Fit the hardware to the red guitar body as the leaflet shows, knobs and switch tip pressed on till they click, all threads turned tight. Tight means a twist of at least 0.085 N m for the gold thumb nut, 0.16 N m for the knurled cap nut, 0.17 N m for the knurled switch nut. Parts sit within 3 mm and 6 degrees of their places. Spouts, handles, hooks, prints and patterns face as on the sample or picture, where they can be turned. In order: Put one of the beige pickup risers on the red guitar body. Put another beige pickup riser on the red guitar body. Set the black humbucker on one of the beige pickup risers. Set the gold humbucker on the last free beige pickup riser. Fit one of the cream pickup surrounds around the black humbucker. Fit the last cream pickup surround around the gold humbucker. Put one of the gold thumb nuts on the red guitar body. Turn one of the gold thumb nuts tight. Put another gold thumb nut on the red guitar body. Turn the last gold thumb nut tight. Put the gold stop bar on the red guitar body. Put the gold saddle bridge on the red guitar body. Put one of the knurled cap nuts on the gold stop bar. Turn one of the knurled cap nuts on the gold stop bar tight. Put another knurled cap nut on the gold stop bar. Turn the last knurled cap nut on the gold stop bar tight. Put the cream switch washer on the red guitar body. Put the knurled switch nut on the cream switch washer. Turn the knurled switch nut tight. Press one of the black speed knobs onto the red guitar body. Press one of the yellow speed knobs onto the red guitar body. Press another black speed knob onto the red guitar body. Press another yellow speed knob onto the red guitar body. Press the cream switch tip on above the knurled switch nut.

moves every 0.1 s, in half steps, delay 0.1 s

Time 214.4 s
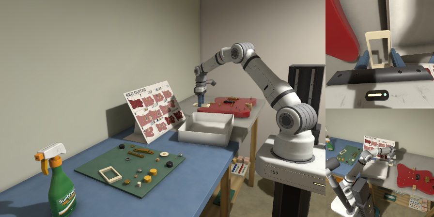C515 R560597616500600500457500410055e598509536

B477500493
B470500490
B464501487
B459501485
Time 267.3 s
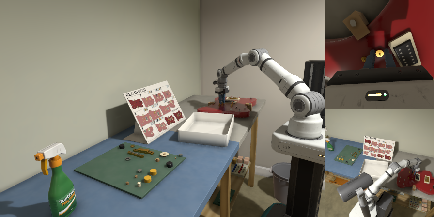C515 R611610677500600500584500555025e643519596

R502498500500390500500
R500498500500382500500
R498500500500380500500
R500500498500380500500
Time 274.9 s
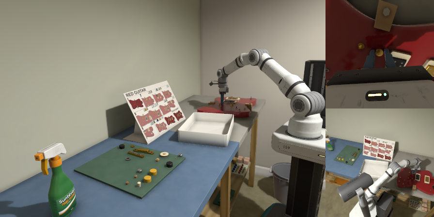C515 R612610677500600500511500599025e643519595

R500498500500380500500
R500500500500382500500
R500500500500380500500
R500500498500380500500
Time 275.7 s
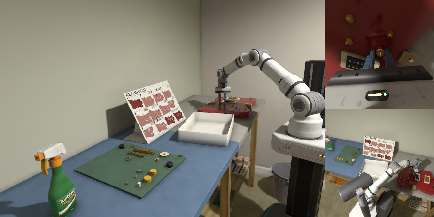C515 R612611677500600500400500500025e643519596

R500498500500380498500
R500500500500380498500
R500500498500380500500
R500500498500380500500
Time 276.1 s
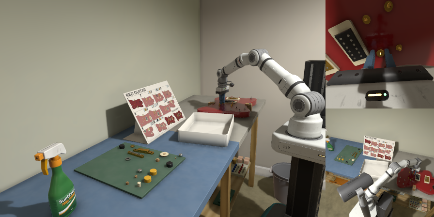C515 R612610677500600500434500425025e643519596

R500498500500380500500
R498500500500380500500
R500500500500382500500
R500500500500382500500
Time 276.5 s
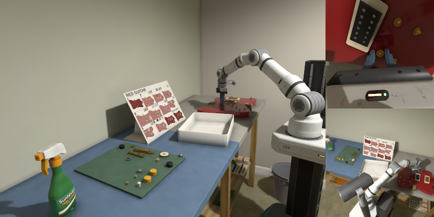C515 R612610677500600500512500401025e643519596

R500498500500380500500
R500500500500380500500
R500500498500380500500
R500500500500380500500
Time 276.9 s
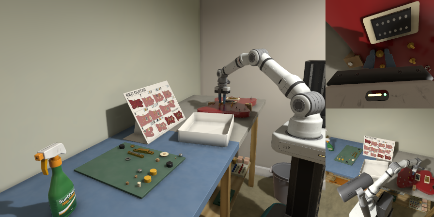C515 R612610677500600500582500442025e643519596

R500498500500384500500
R500500500500420500500
R500500500500464500490
hold
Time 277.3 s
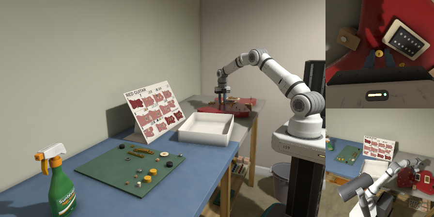C515 R612610677500600500599500513025e643519595

hold
R502500500500500500500
R502500500500504500500
R502500500500538500494
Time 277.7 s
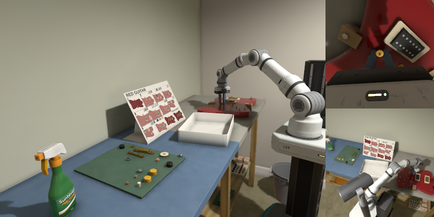C515 R611610677500600500599500517020e643519595

R502500500500584500500
R502500500500612500500
R502500500500620500500
R502500500500620500500
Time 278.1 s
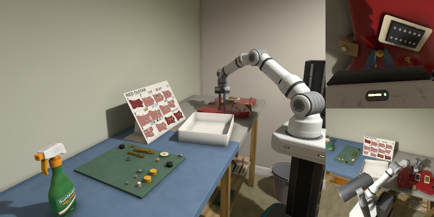C515 R611610677500600500596500470020e643519596

R502500500500620500500
R502500500500620500500
R502500500500620500500
R502500500500620500500
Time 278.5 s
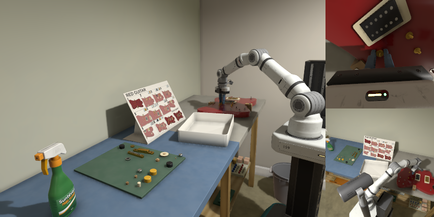C515 R612611677500600500542500409020e643519595

R502500500500620500500
R502500500500620500500
R502500500500620500500
R502500502498620500500
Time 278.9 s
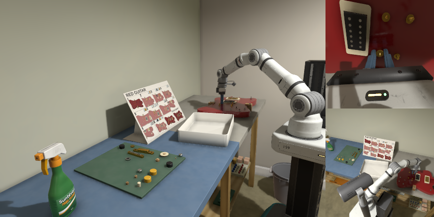C515 R612611677500600500460500408020e643519595

R502500502498620500500
R502500502500620500500
R502500502500620500500
R502500502500620500500
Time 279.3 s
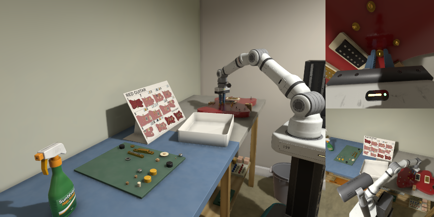C515 R611611677500600500405500469020e643519596

R502500502500620500500
R502500502500620500500
R502500502502620500500
R502500502500620500500
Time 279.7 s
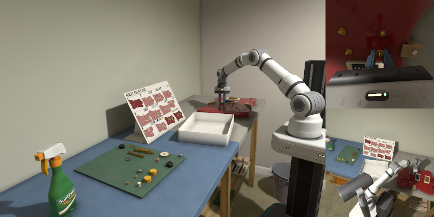C515 R611611677500600500413500550020e643519596

R502500502500620500500
R502500502500620500500
R502500502500620498500
R504500502500620498500
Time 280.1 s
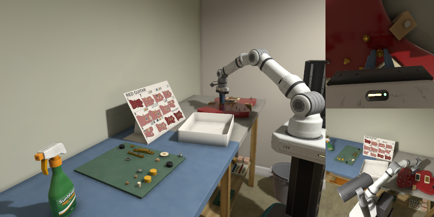C515 R611611677499600500479500598020e643519596

R504500502500618500500
R504500500500620500500
R504500500500618500500
R502500500500582498500
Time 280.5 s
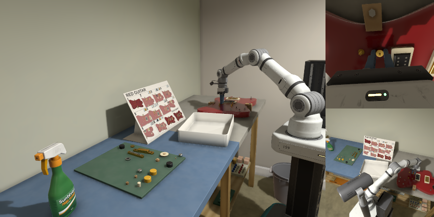C515 R611611677500600500559500581020e643519595

R502500500500536498500
R502500500500508500500
hold
R502500500500500500510
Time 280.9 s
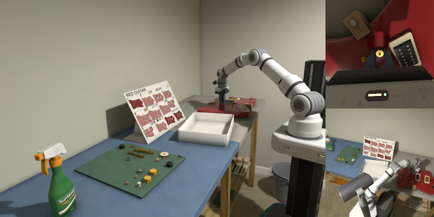C515 R611611677500600500584500554020e643519595

R502500500500500500505
hold
hold
R500498500500496500500
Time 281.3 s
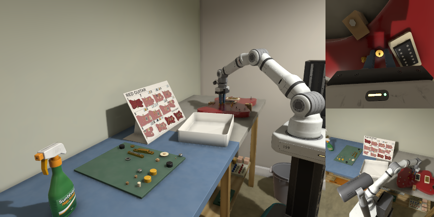C515 R612611677500600500584500554025e643519595

R500498500500462500500
R500498500500418500500
R500498500500388500500
R498500500500380500500
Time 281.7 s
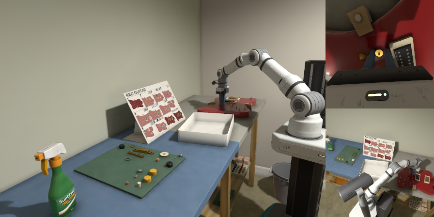C515 R612610677500600500567500574025e643519595

R500500500500380500500
R500500500500380500500
R500498500500382500500
R500500498500382500500
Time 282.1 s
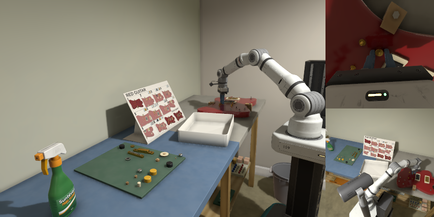C515 R612610677500600500489500599025e643519596

R500500498500380500500
R500500500500380500500
R500498500500380500500
R500500500500380500500
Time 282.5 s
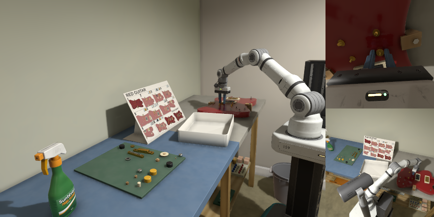C515 R612610677500600500419500559025e643519595

R500500500500380500500
R500500500500382500500
R500500500500382500500
R500500500500380500500
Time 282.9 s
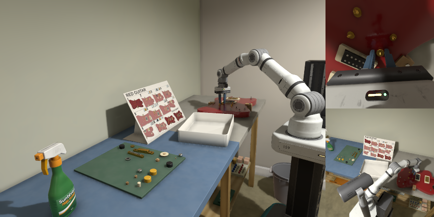C515 R612610677500600500402500479025e643519596

R500500500500380500500
R500500500500380500500
R500498500500380500500
R500498498502380500500
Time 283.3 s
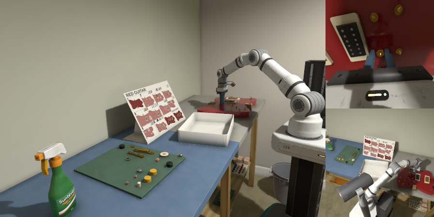C515 R612611677500600500451499413025e643519596

R500500498502382500500
R500500500500382500500
R500500500500380500500
R500500500500380500500
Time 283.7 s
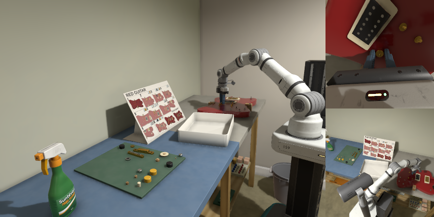C515 R612610677500600500531500405025e643519595

R500498498500380500500
R498500500500382500500
R498500500500382500500
R500500500500384500500
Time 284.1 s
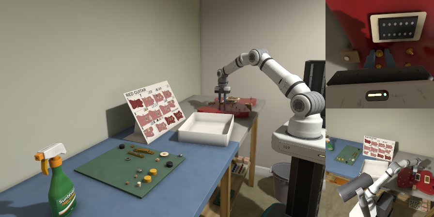C515 R612610677500600500592500460025e643519596

R500498500500418500500
R500500500500462500490
hold
hold
